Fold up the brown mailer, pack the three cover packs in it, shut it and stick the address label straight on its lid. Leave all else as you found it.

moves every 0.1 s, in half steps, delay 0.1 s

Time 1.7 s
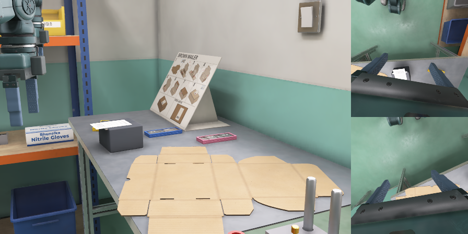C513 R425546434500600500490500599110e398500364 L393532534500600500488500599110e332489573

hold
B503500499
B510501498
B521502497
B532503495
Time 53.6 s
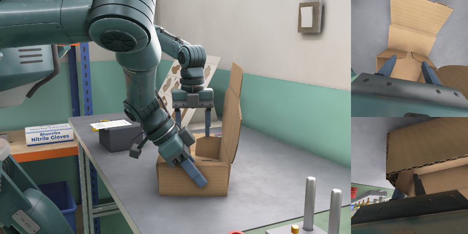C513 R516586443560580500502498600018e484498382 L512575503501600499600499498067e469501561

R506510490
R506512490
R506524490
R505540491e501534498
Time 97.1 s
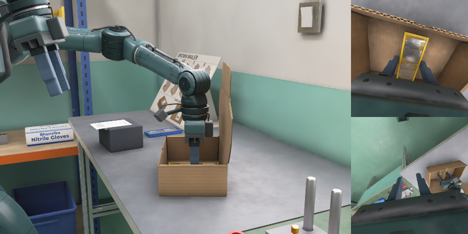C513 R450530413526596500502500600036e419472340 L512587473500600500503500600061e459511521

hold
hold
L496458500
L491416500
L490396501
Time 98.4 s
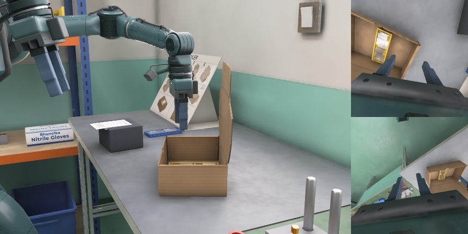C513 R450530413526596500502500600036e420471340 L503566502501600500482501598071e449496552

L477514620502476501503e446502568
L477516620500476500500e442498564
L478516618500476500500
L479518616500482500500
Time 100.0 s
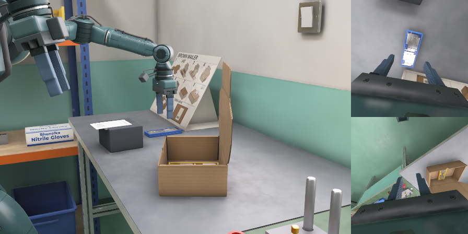C513 R450530413526596500502500600036e420472340 L489576574500600500457500590078e418501582

L492540498
L489550499500498500500
L493550501500498500500
L496550500500498500500
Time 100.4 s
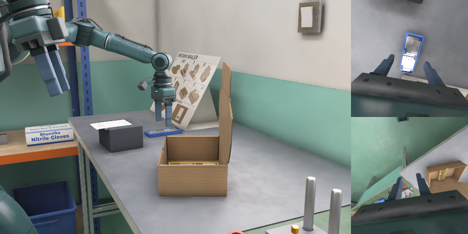C513 R450530413526596500502500600036e420472340 L488584574500600500456500590078e418503582

L498546499
L500530500
hold
hold
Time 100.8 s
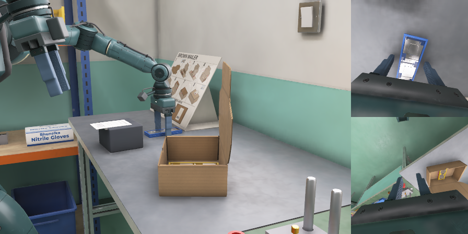C513 R450530413526596500502500600036e420472340 L488592574500600500455500589078e420506581

L501498498500500500460
L500500500500500500460
L500500500500500500463
hold
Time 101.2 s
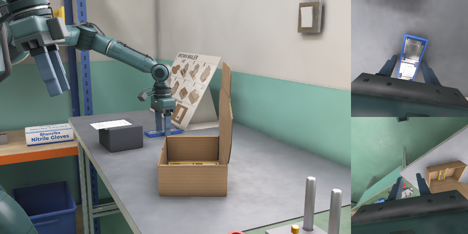C513 R450530413526596500502500600036e420472340 L488592574500600500455500589060e420506581

hold
hold
hold
hold
L500470500
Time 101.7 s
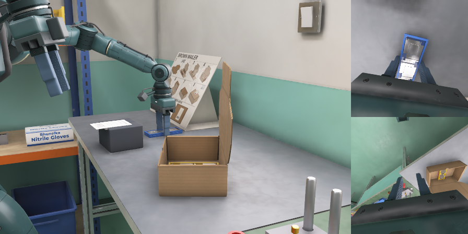C513 R450530413526596500502500600036e420472340 L488592574500600500455500589049e420506581

L502442492
L510436453e504476500
L519446412e521476487
L524450390500508500500e537480479
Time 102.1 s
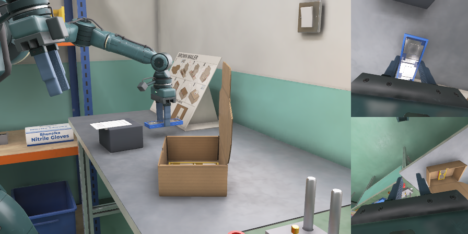C513 R450530413526596500502500600036e420472340 L489581567500600500455500589049e419503582

L521452388499516502500e539482476
L519456387499520502500e544480470
L520462385498522499500e550482464
L516468381498524499500e550484459
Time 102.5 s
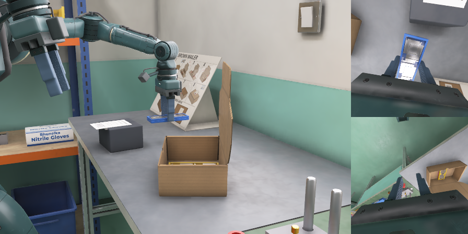C513 R450530413526596500502500600036e420471340 L493571543500600500466500594049e428499576

L512472379500524500500
L512476379500524500500
L511478378497524501500
L510480380497524501500e552486435
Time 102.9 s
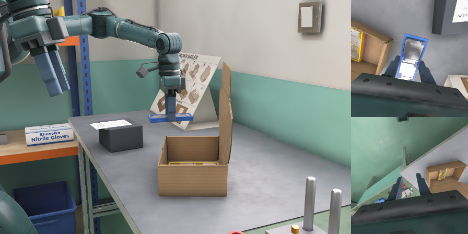C513 R450530413526596500502500600036e420472340 L496566518500600500483500599049e439496566

L510482380500524500500
L515480378500522500500
L515480378500518500500
L519480380498510499500
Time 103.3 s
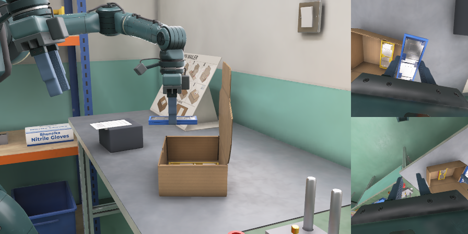C513 R450530413526596500502500600036e420472340 L498561492499600500500500600049e450494550

L517482388498504499500e533490408
L509488430e521494438
Le506500481
hold
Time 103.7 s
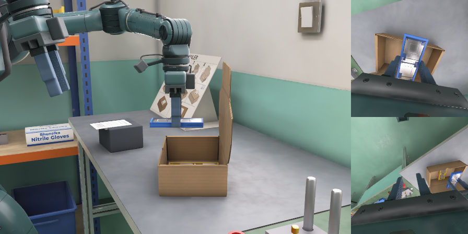C513 R450530413526597500502500600036e420471340 L501558473500600500503500600049e457493532

L501502503
L504504500
L525522500
L546542500
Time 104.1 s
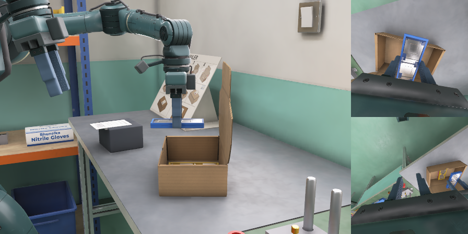C513 R450530413526596500502500600036e420471340 L502559473500600500503500600049e457494532

L544562499
L530572500
L516578500e502536480
L507576499
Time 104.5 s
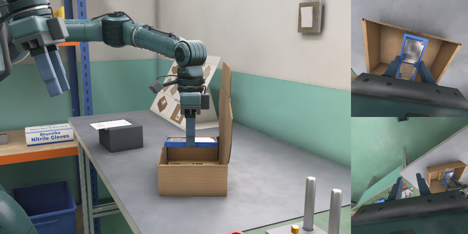C513 R450530413526596500502500600036e420471340 L510573473500600500503500600049e459502526

L504560500
L504542500
L504518500
L500506500500500500519
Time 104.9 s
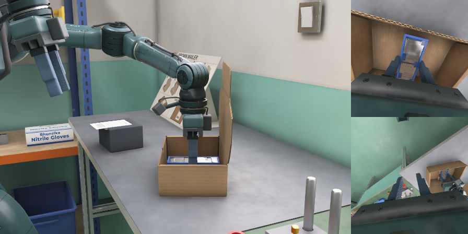C513 R450530413526596500502500600036e420471340 L511584473500600500503500600049e459508522

hold
hold
hold
hold
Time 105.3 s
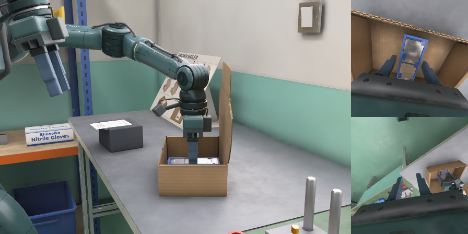C513 R450530413526596500502500600036e420471340 L511584473500600500503500600068e459509522

hold
L496464500
L491428500
L490410501
R508502502501498498505 L489418508498502499500e493446528
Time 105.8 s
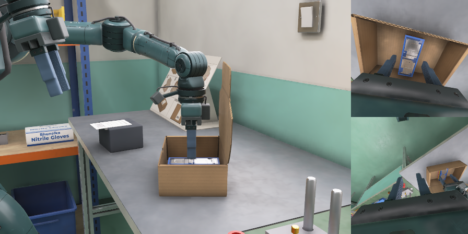C513 R450530413526596500502500600036e420471340 L510575473500600500503500600068e459505525

R549510511508486490500 L489436537489512487500e479454580
R590516523512474482508 L486456570480526475497
R612518528515468476500 L485464588475532468500
R615522527515466474504e518534496 L484468590476532466500
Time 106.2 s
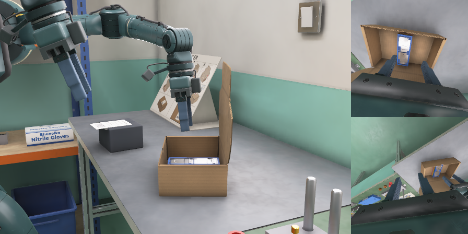C513 R463533416534594510489494599045e421475339 L507562483512599489516509598065e455496541

R616522526514468471500e519532499 L486466586477530462500
R615522527515468469504e522534505 L493466587480530462500
R615522527513470468500e524538506 L510466585483530461500
R616520526512470466505e527536513 L531462577484528459497
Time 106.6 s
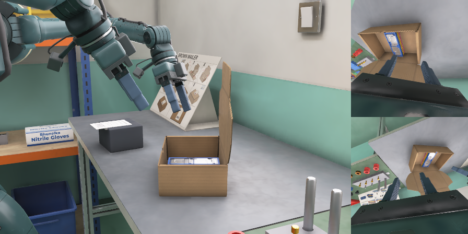C513 R487538422547584529464489592053e426483340 L505555502533589468542517589065e437498569

R616522526512472466500e531538517 L554464560485526457497
R616522526512472466504e537540525 L571466544486524456500
R618522527510474465500e540540531 L583468532487522454500
R609520526509478464500e540538536 L579472526489520455500
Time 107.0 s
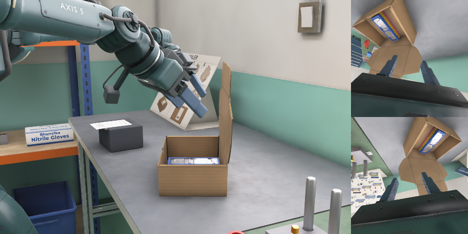C513 R512542427557568546443493582062e433490344 L517547513551570450562510578062e426502578

R568512517506486476500 L550484517494512469500
R525504505
hold
L498498499
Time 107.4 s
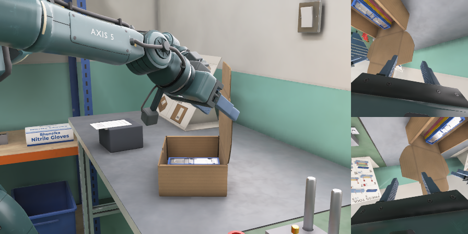C513 R523545430561559553435499576062e438495349 L526544516558558443569501572062e426506577

R503504502 L504502497
R513514510499500502500 L513512484
R524526515495500504500 L524522472499502502500
R529532518494502506500 L530530466
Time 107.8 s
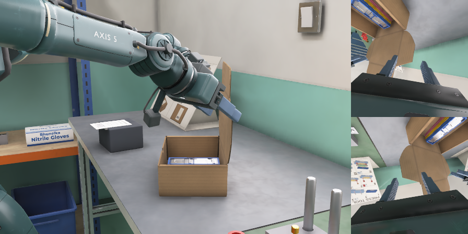C513 R525546431561559553435499576062e439496350 L528546513558558443569501572062e428507576

R531532519494502506500 L531528465
R530532521496502507500 L531526465
R526530519496502507488 L527526467502500501488
R511518513497508505500 L512516479502492501500
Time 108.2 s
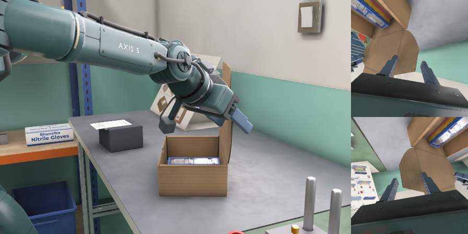C513 R532554435558564550436498577062e445499358 L534551506557559443570502572062e435510570

R493506508496516503480e505480512 L494504490502484501477
R483500506497522501500e502476508 L484496496501480498500e495462509
R481500510499524502490 L482498492500478500490
R481502514500526500490 L481500485500476500490
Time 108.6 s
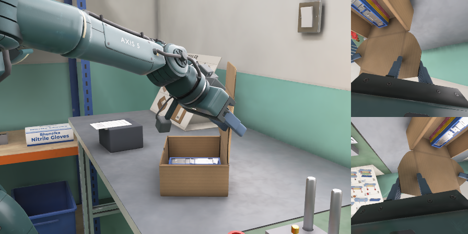C513 R530555436563566541446499584035e447496361 L533553505564559451560501580035e436507569

R482500515500526500490 L481500485500474500488
R483502514499526502500 L482500488500474500500
R487502511499528502495 L485500490502472501496
R485500510500528500500 L487500490502472501500
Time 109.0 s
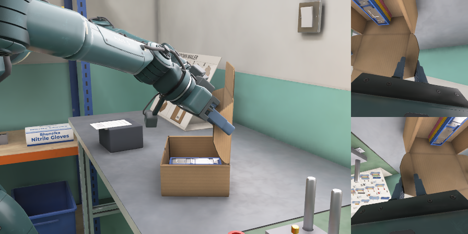C513 R527555438569567527464499593020e448498363 L530553503572559464544501590019e435503570

R487500511500528500500 L489500491500472500500
R486500513500528500500 L486500488500472500500
R484500516499528502481e516498541 L484500484500472500481e517508482
R482500520499528502500e517498544 L483500481502472501500
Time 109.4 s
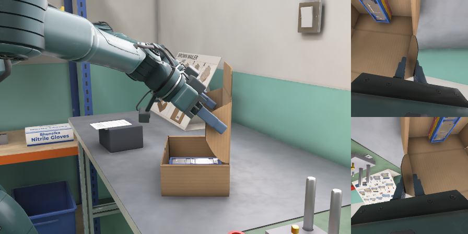C513 R524555441574566512484499599015e451500368 L527553501578560480525501597015e437507569

R484500521500528500500e516500545 L485498482502470501500
R486500517500528500500 L485500482500470500500
R484500521499524497500 L483500481499476497500
R480504519500514488500 L480502482498486487500
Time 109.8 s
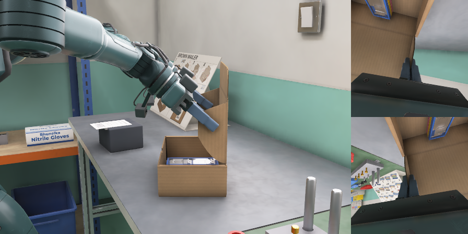C513 R522555443575566495506501600002e454500377 L524553499580559498502500600002e442509563

R478508515501502478500 L476508485499498477500
R475510511501496473500 L474512485498506471500
R477510512499494472500 L473514487499506470500
R480510512499494472500e501516507 L473518487499506470500e487530507
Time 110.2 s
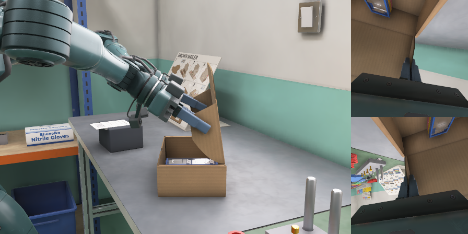C513 R518556444585552490512499599002e455503380 L520554498590544503496501600002e441514563

R480512512498494474500 L473520487499506472500e486534504
R480512512497494476500 L475522488499506472500e487536502
R480514512497496476500 L475526488499506472500
R481516510497496476500 L476530489499506472500
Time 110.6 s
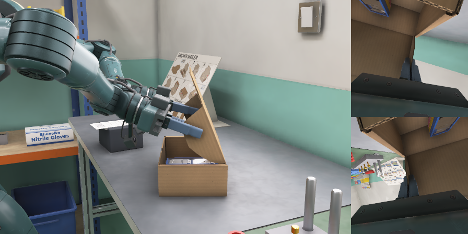C513 R514558444595531490511498599002e455507382 L515557499597522503497502600002e438521564

R483516511497496476500 L477530487500506475500
R485516510497496476500 L484526487501506487500
R486516508498496478500e499526522
R490510510496494486500
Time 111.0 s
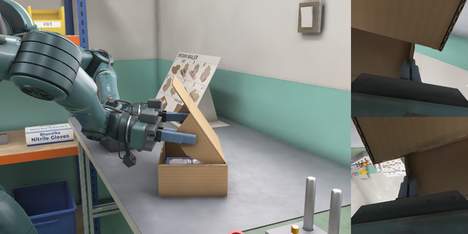C513 R511561444599512490511496599002e455515385 L512560498600504502498503600002e436529563

hold
R498502512497496496500
hold
hold
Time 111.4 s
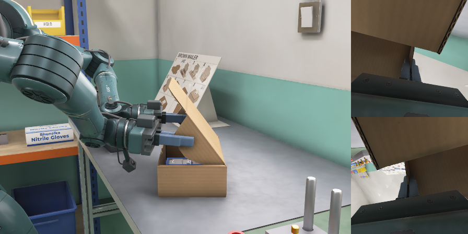C513 R510562444599508490511496599002e455516387 L512560498600505502498503600002e436529562

L499504490502504505520
hold
hold
L500504496
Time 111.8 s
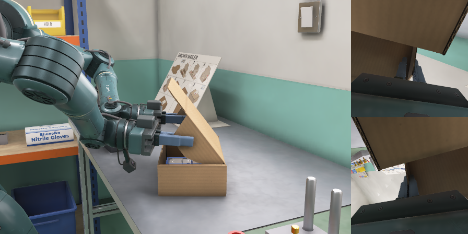C513 R510562445599507491510496599002e455517387 L512561497600506501499503600020e436529562

L494502499
L461498504504502505500
L430494511509504509500e475486532
L432488524523504517500
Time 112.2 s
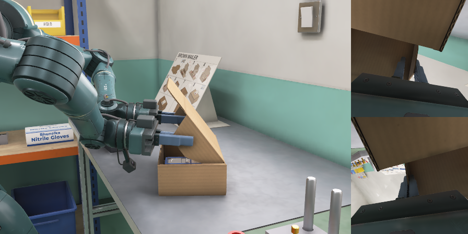C513 R510562446599507492508495600002e455517387 L507560498600508500500501600022e435529564

L458482538534506526500
L481476547539508529500
L494470547538510530500
L503460540538510530500
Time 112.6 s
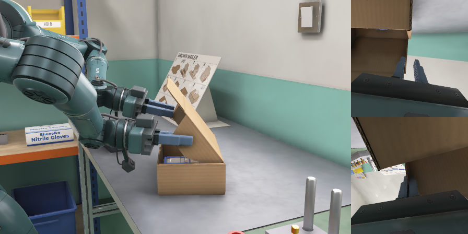C513 R509562447600508494506496600002e455517387 L499556505596526498508478597024e429520573

L506450535541510530505
L509446512538516530500e497432510
Re500500500 L514446503535518531511e504432500
L516444500534520530500
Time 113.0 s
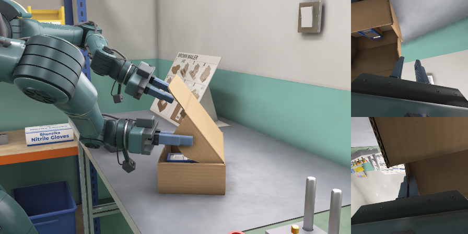C513 R510562446599507492508497600002e455517388 L500546510588547499524456586033e425506578

L514446499534522530505
L514446496532524529500
L515448494531526531506
L518450487529526530500
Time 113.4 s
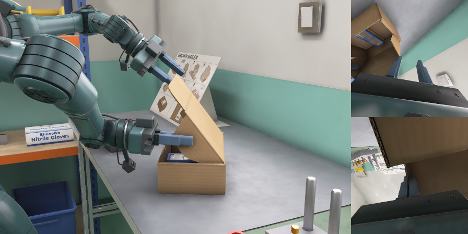C513 R510562446599507492508497600002e455517388 L503534509576565499549445568044e427494576

L522454478527528529505
L525464468526530531500
L526474462524532531505
L525484455522534530500
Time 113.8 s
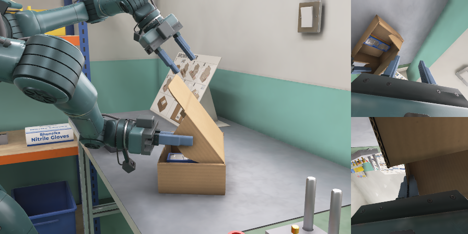C513 R510562446599507492508497600002e455517387 L508525504559581499573447544055e434484569

L526490453520534530506
L527494451518536529500e546480429
L528496449516536529506e544484424
L527496447513536526500
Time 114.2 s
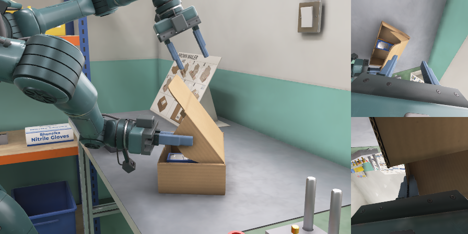C513 R510562446599507492508497600002e455517388 L513523494539592499591461515066e444479554

L525502443510532524500
L518526435506518515500
L508546431502506505504
L490546456501502503500
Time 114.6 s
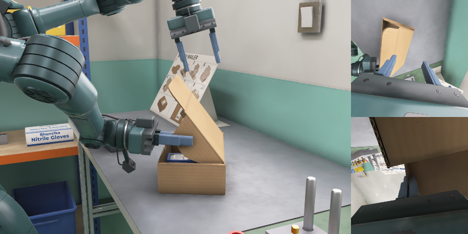C513 R510562446599507492508497600002e455517388 L518526481525597499597475496071e453479537

L476534486501500507509
L472532501500500516500
L475538500499500522504e504510493
L480544498501500523500e509516484
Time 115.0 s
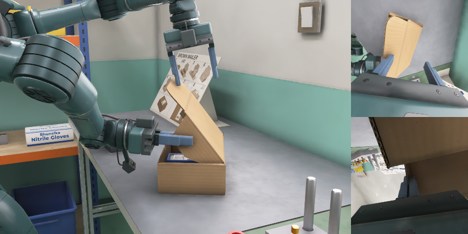C513 R510562446599507492508497600002e455517388 L513534478517599499599483496084e455483534

L487544499502500522500
L490550501501500519500
L493554501500500512486
L497552501500498504500
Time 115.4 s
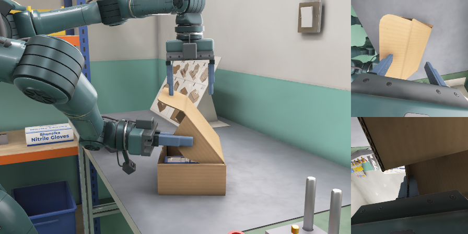C513 R510562446600506492508497600002e455517388 L510542477500600500600500495085e457487530

L502546501500498500474
L508536502
L511530501499500497481
R497500501 L511520501500500500500
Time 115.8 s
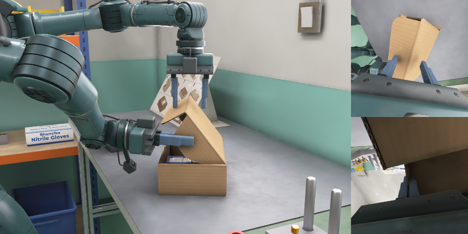C513 R510562445599507491509498600002e455517388 L509549477498600500600502496055e457492530

L507514499501500503485
L504510500501498503500
L504506500501498503500
L504508500
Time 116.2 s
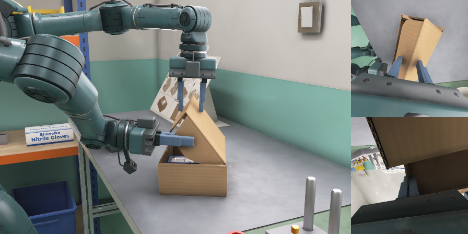C513 R510562445599507490510499600002e455517388 L510551477495600500600505495039e458493528

hold
hold
R500500500500500500500
hold
hold
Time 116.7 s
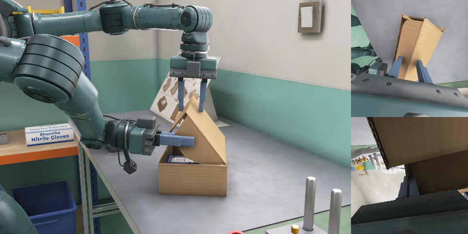C513 R510562445599507490510500599002e455517388 L510551477494600500600506495039e458493527

hold
R500500500502500501520
hold
hold
hold
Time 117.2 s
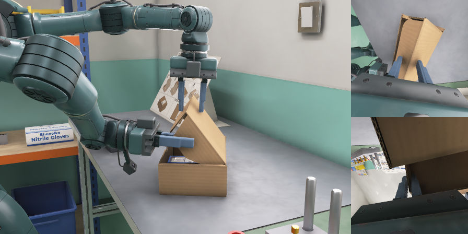C513 R510562444599507489511500599015e455517388 L510551477494600501600506495038e458493527

hold
L502510501500498500500
R486496504504498500500
R452494503504496500500
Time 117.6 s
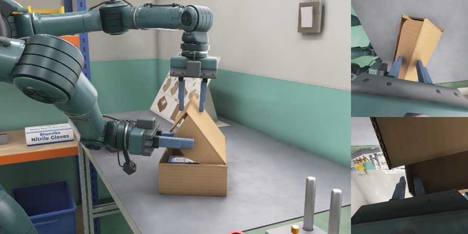C513 R510562445599507490510499600022e455517388 L510551477493600500600507495039e458493527

R429492497503498506503e499496486
R435490485502498522500e499478470
R456490471502498533503 L502512501500498496500
R471492461501498539500 L495518502501498487500
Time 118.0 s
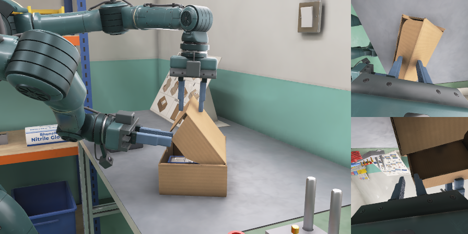C513 R497560443598517493508498600028e455515384 L510551477494600500600506495037e458493527

R476492457499498538504 L489524503499498477500
R479490456499498538500e481458432 L486526501498500474500
R480490454501496539504e474452431 L486526501498500474500
R481490455502496538500e472456432 L487526499498500474500
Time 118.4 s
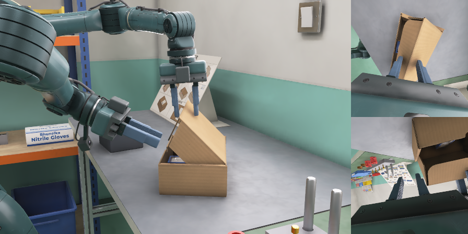C513 R492558434589544494507500600036e451507369 L507554478509600500599491495037e456493535

R481490453500498537504e465458435 L487526499498498474500
R482490454500498537500 L488526500498498474500
R484492463500496532500 L488526500498500474500
R490496481501498519500 L490526501498500474500
